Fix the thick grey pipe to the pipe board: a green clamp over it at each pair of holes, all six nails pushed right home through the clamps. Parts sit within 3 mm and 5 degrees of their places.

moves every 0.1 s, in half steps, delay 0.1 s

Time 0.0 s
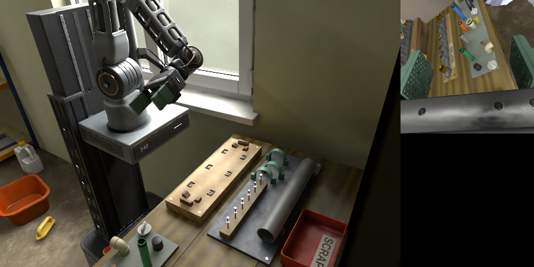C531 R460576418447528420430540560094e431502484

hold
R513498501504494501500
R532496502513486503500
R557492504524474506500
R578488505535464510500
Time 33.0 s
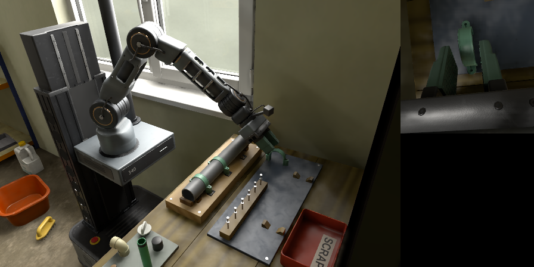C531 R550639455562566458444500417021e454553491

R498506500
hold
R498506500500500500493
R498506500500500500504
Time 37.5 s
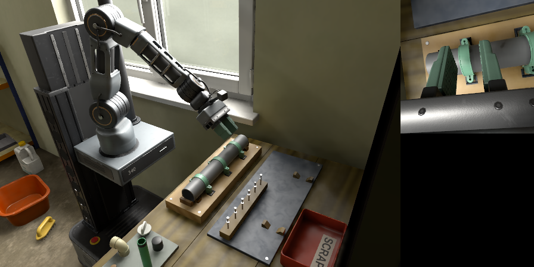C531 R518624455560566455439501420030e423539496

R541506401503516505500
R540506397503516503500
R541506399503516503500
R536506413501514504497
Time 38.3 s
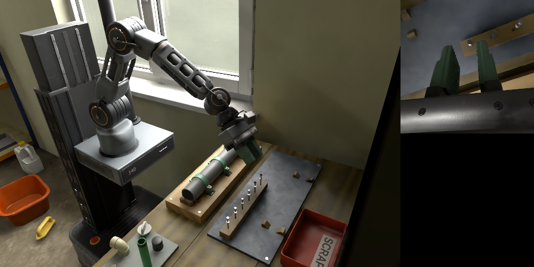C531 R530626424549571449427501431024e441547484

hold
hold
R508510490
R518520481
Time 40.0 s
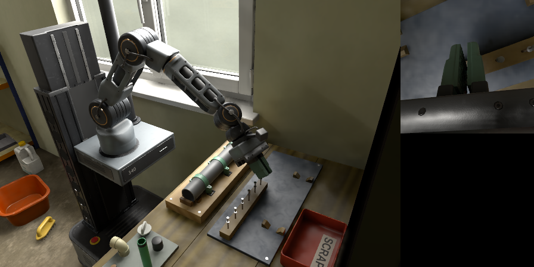C531 R537633418549571449427500431006e448553479

R500426516500498500500
R498440542500496500500
R498464568500494500500
R500484591500492502500
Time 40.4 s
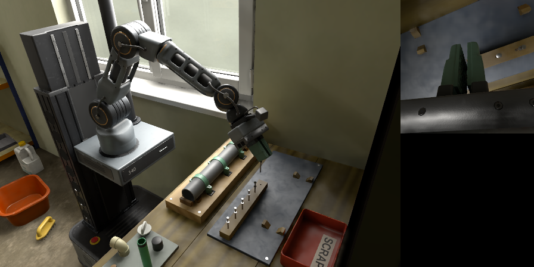C531 R536620424550571450429500430006e442547484

R499496603500492502500
R499500605500492500500
R499502597500492500500
R498502575500494500500
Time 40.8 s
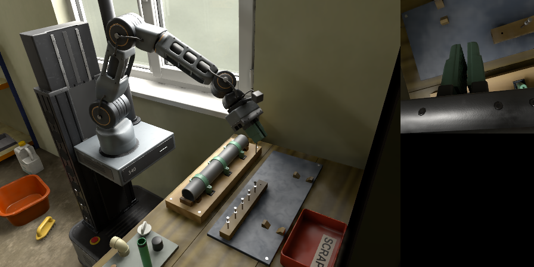C531 R537618445552570452433500426006e438544492

R498502552502496500500
R500502527
R500500510500498500500
R500500500
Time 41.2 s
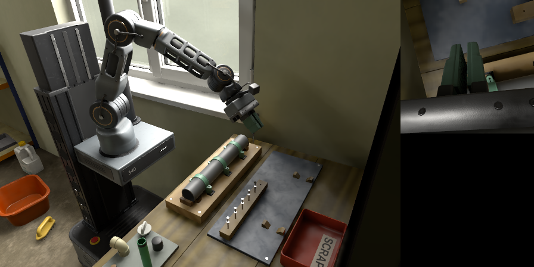C531 R537619454554571454434500424006e437543494

hold
hold
hold
R476502496
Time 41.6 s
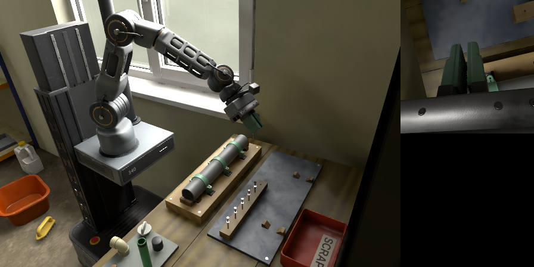C531 R537619454554570454435500424006e437543494

R457506492
R455516493
R468526496500500502500
R483528498
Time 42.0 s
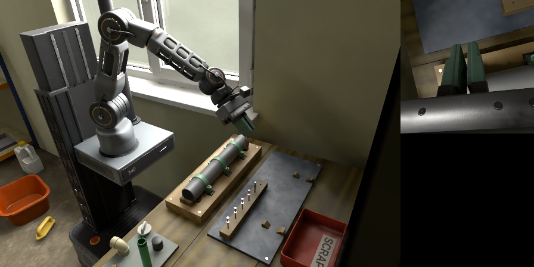C531 R529622453554571454435500424006e432541495

R494522500
R500520500
R502518500
R500510500
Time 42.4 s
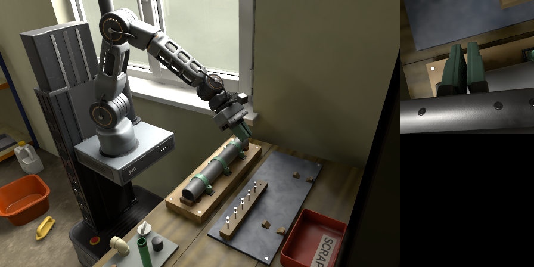C531 R528626453553571454435500424006e434542494

R500504500
hold
hold
R500510500
R500520500
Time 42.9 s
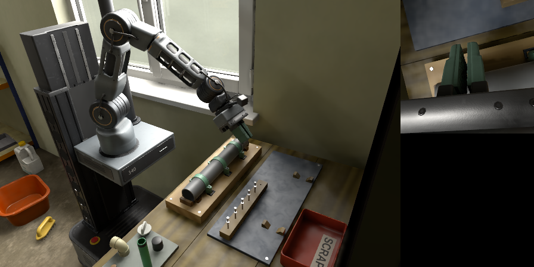C531 R528627453554571454435500424006e434542494

R500532500
R498538500
R498534500
R500524500
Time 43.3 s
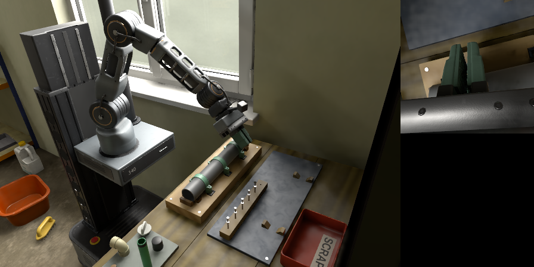C531 R528634453554571454435500424006e438544493

R502516500
R501514498
R501514496
hold
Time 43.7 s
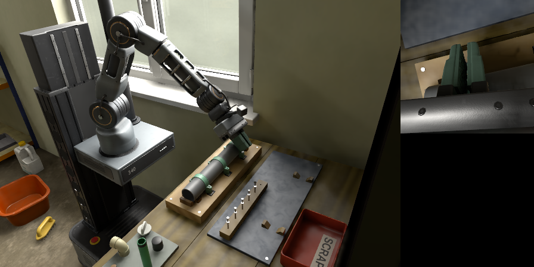C531 R528635453554570454435500424006e439544493

hold
R501510496500500502510
R501506496500500502511
hold
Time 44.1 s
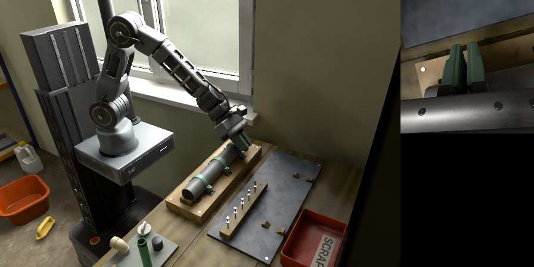C531 R528635453554570454435500424006e439544493

hold
hold
R500496500500500500503
R500482500
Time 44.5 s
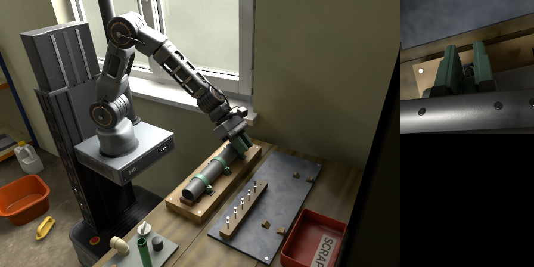C531 R528636452554571454435500424020e439544492

R500466498500500500503
R500452490500502498500
R500450475497506497500
R498464449495510495500
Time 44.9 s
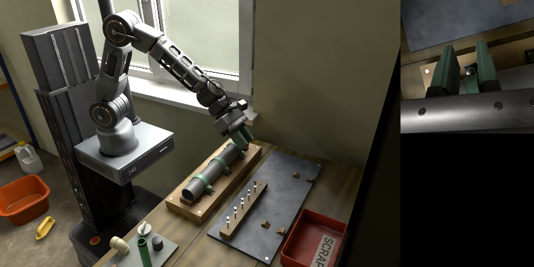C531 R528627450554570453434500425023e435542493

R495484423492514494500
R497498404492518492500
R496502400490520492500
R494502402489520490500
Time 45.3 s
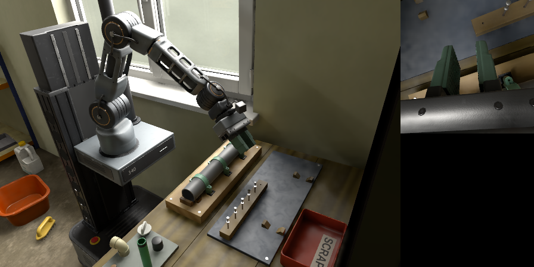C531 R527625432551564442425499434023e437544488

R494500409489518490500
R497500429492514494500
R498500451495510495500
R498500476
